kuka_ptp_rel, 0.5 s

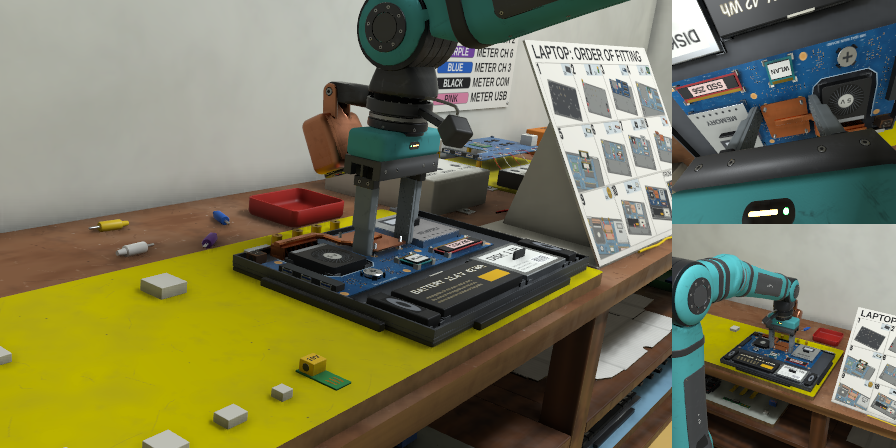R joints 14 -4 116 0 68 2, 578 -126 845, 0 1 -100, 27 96 0, 66. Camera 317 675 1086, 36 -90 -27, -91 -39 10

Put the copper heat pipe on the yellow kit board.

PTP_REL {A1 0.02, A2 0.08, A3 0.07, A4 0.01, A5 -0.04, A6 -0.02}
GRIP(46.2)
